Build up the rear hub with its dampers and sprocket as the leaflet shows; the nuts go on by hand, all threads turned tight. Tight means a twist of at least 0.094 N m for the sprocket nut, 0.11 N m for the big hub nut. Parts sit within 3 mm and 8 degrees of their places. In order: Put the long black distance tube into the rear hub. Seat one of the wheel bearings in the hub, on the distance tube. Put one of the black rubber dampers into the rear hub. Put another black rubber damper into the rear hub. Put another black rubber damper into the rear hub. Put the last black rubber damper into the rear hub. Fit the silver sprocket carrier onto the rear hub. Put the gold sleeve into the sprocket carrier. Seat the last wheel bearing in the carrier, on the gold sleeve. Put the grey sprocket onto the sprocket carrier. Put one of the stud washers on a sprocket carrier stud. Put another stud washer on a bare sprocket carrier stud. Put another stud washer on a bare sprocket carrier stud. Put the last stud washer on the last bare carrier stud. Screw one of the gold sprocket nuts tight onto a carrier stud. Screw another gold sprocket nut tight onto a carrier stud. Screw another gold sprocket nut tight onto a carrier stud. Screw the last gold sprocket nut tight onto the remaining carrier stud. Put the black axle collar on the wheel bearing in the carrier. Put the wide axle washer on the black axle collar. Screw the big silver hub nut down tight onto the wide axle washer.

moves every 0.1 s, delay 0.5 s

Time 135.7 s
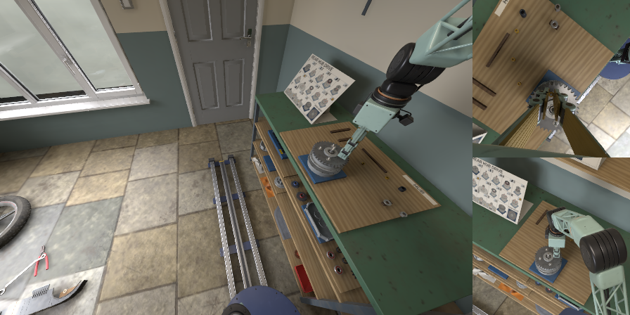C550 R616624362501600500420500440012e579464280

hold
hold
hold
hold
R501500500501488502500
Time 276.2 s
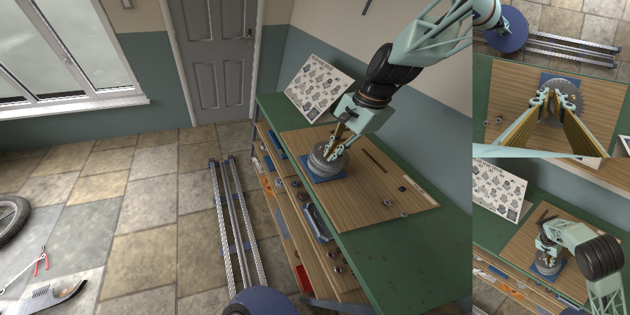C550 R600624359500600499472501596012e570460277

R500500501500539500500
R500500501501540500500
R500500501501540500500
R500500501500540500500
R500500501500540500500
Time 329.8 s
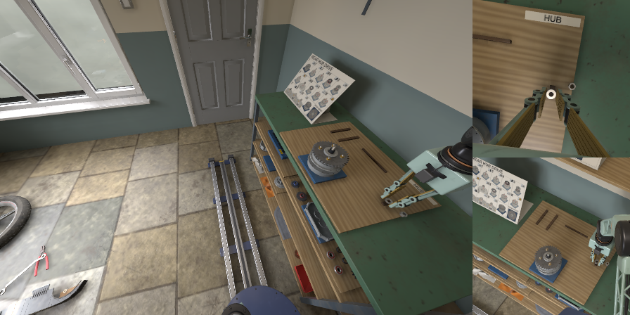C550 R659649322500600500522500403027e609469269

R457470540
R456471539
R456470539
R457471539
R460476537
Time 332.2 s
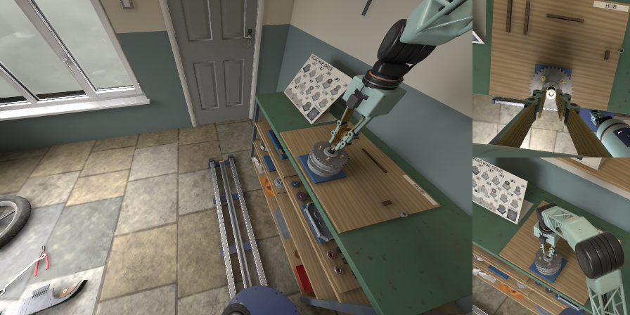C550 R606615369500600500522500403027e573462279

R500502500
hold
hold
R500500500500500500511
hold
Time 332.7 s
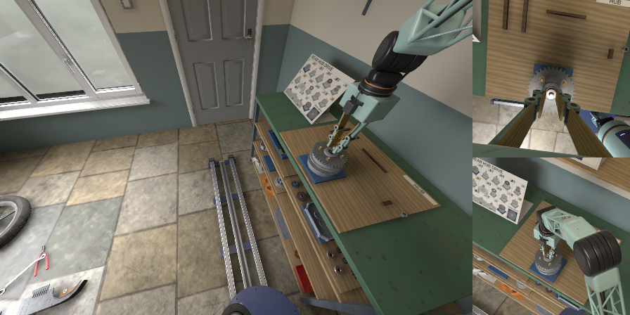C550 R606621369500600500522500403027e574463281

hold
hold
hold
hold
R500491499500500500494
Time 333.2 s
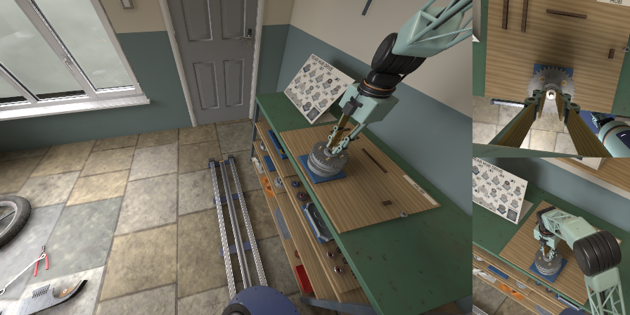C550 R606621369500600500522500403027e574463282

R502481497500498500500
R508473492500493500500
R516474486500487500500
R527491475500479500500
R535509467500473500500
R539523464499470500500
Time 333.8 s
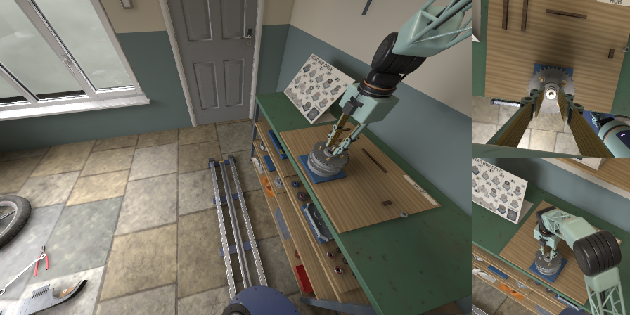C550 R606620368500600500522500403038e573463281

R539524463499468499500
R540524462499468499500
R540525462499468499500
R539525463499469499500
R539525462499469498500
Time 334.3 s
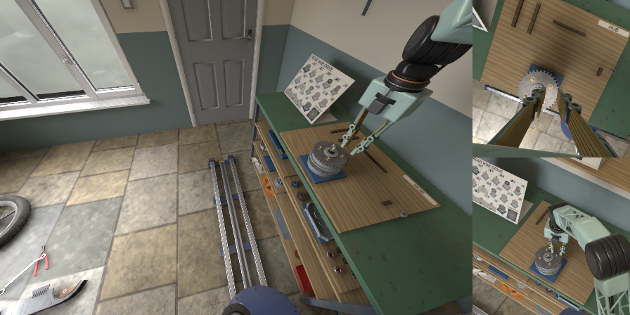C550 R617613358500600501550501414032e577458271

R540525462499469498500
R540524462499468498500
R539525463499469498500
R537524464499470498500
R535521468499473498500
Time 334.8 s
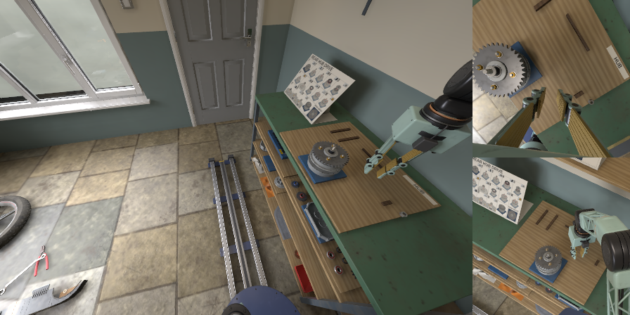C550 R638626339499600501590502457032e590460267

R529518473499477498500
R520515481499484498500
R511514489499491498500
R505510495499496498500
hold
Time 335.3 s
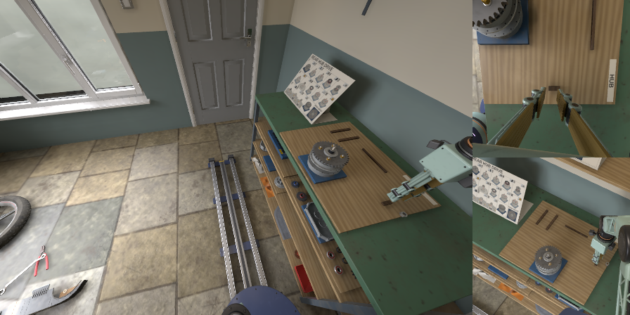C550 R659639319498600501599501514032e606465263

R500500500
R500500500499500499500
hold
hold
hold
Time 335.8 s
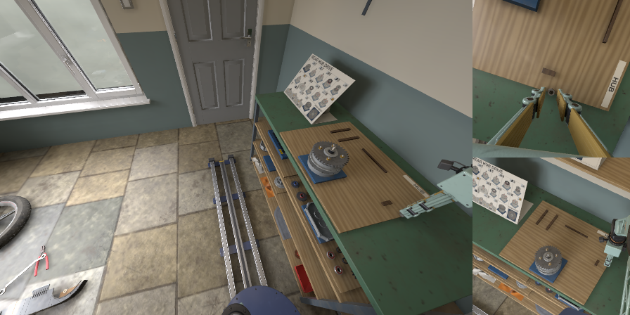C550 R668647310499600501592501540032e615469261

R500506500
R500512500
R500514500
R500510500
R500506500
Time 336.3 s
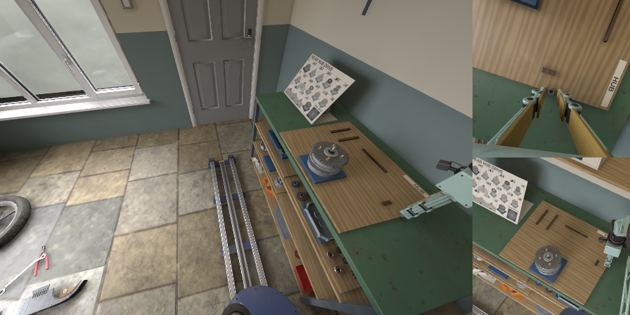C550 R669647309500600500592500540032e615469262

hold
hold
R500499500500500500480
hold
hold
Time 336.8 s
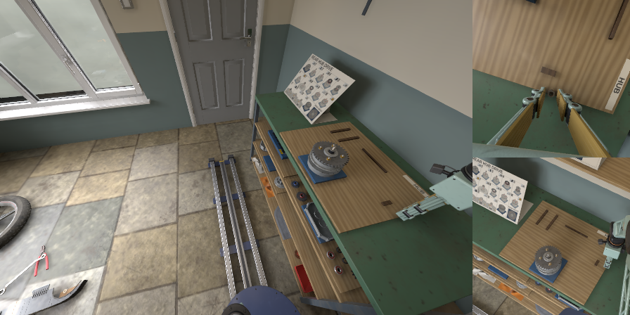C550 R669652309500600500592500540032e617471264

hold
hold
hold
R500500500500500500493
hold
hold
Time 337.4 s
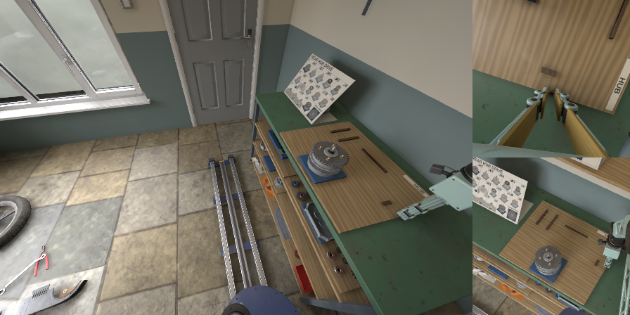C550 R669652309500600500592500540019e618471264

R496494504500497500500
R492488509500492500500
R483483516500486499500
R475482524500479500500
R465477533500472501500
R460473538500466501500
R457472541500464501500
R455471542500463502500
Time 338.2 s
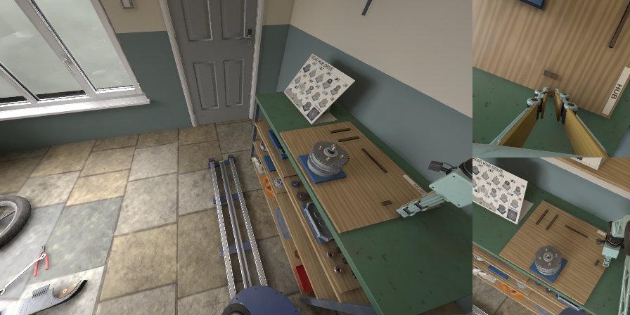C550 R666649312500600500588500547018e615470264

R454471543500462502500
R455471543501462502500
R455471543501463503500
R455472543501463503500
R456472542501463503500
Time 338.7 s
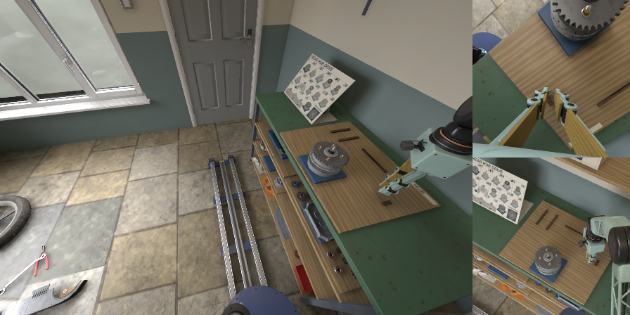C550 R646635331502600499548500588018e598464268

R458473540501465502500
R464477534501470502500
R471483528501476502500
R482496518501484502500
R490507510501491502500
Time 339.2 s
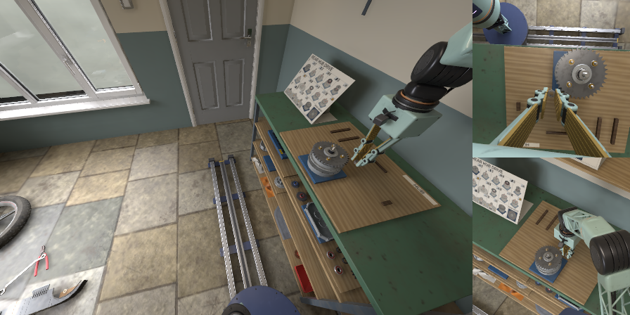C550 R622620353502600499480501598018e581460272

R497508504
hold
hold
R500501500500500500500
hold
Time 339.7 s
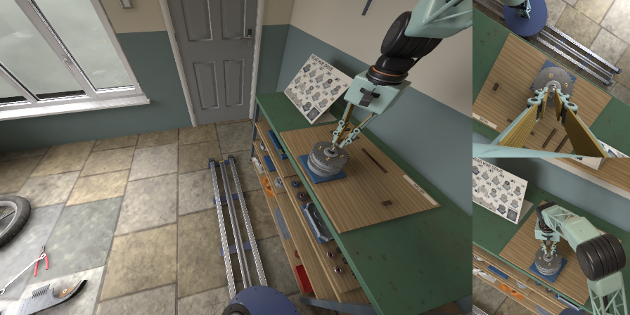C550 R607612368501600499439501579018e572460276

R500500500
hold
hold
hold
R501503500
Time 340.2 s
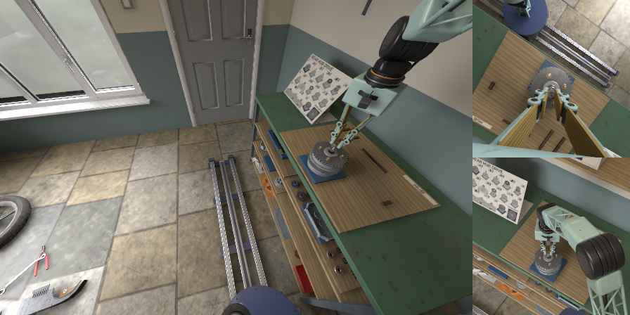C550 R606613369500600500438500578018e572461278

R501506500
R501507501
R500506500
R500506500
R500506500
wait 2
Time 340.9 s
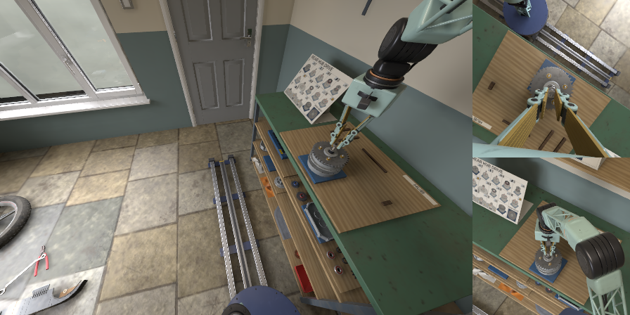C550 R606614368500600500438500578018e572461278

hold
hold
R501501500500512500500
R501501500500525500500
R501501500500534500500
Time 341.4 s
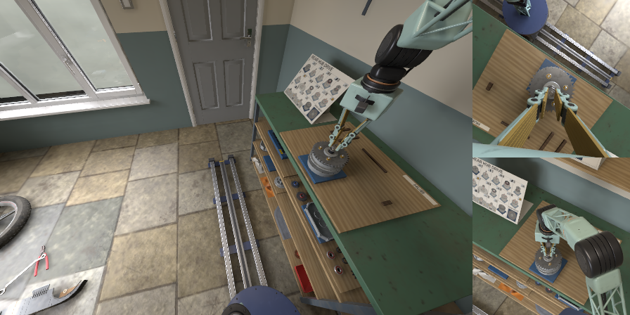C550 R606617369500600500438500578018e573462279

R500501500500538500500
R500501500500540500500
R500501500500541500500
R501501500500541500500
R500501500500540500500
R500501500500540500500
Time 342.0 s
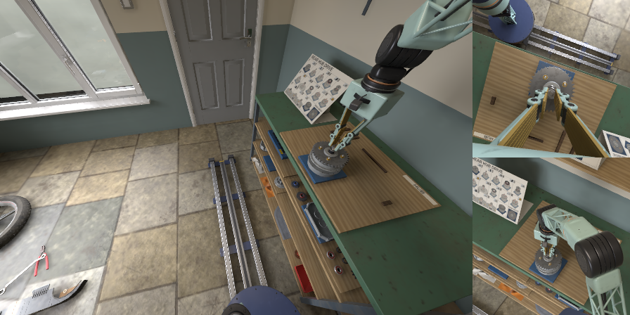C550 R606617368500600500465500594018e573462280

R500501500500540500500
R500501500500541500500
R500501500500541500500
R500501500500540500500
R500501500500540500500
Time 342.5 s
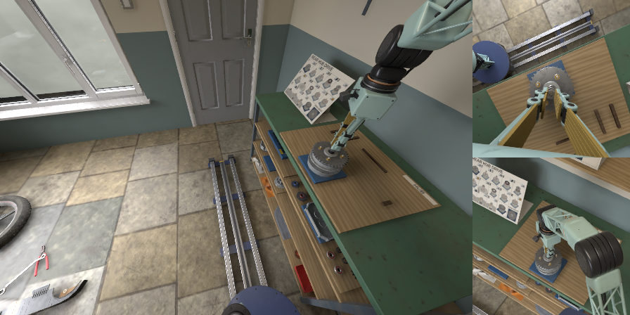C550 R606617368500600500539500592018e573462279

R500501501500540500500
R500501501500540500500
R500501501500540500500
R500501501500540500500
R500501501500540500500
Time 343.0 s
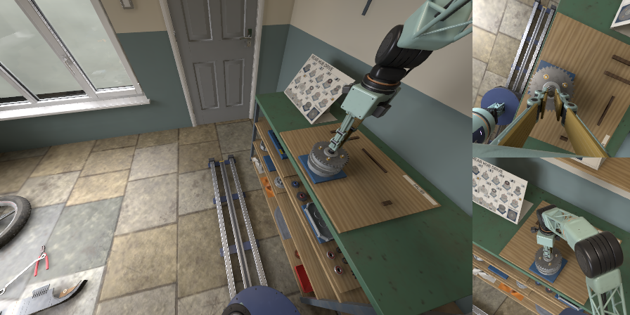C550 R606617368500600500588500547018e573462279

R500501501500540500500
R500501501500540500500
R500501501500540500500
R500501501500540500500
R501501501500540500500
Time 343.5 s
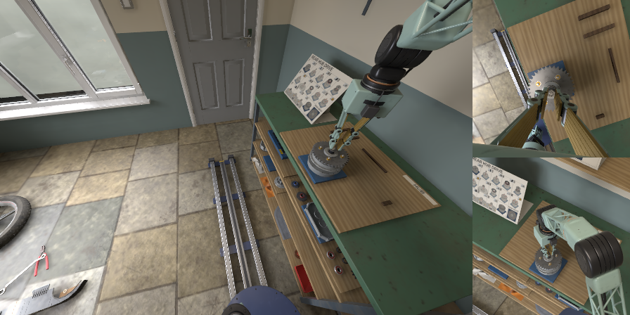C550 R606617368500600500594500467018e573462280

R501501501500540500500
R501501501501540500500
R500501501501540499500
R501501501500540499500
R501501501500540500500
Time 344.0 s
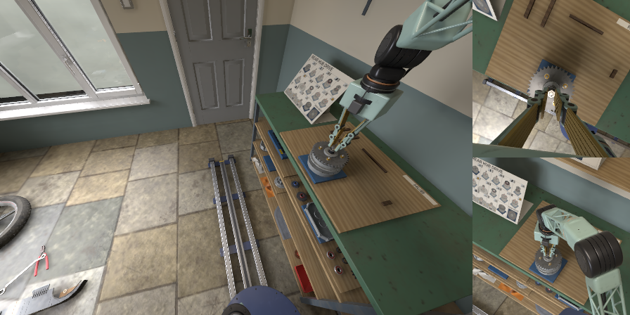C550 R606617368500600500546500411018e573462280

R501501501501540500500
R501501501501540500500
R501501501500540500500
R501501501500540500500
R501501500500540500500
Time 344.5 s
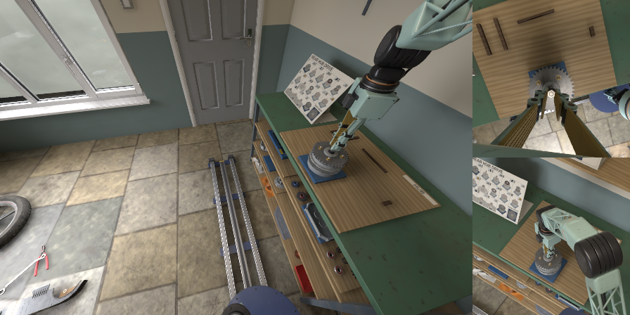C550 R606617368501600500472500404018e573462280

R501501500501540500500
R501501500500537499500
R501501500500529499500
R501501500500519500510
R501501500500509500508
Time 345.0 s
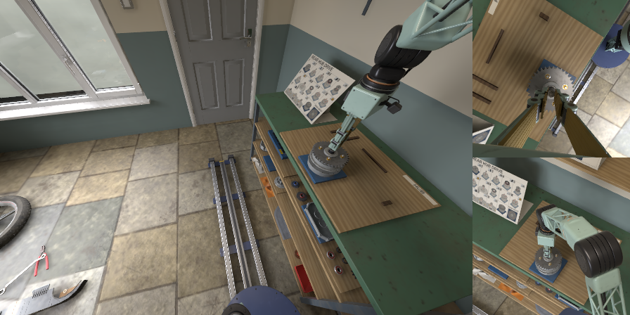C550 R606617369500600500414500449018e573462280

R500501501500502500500
hold
R500499500
hold
hold
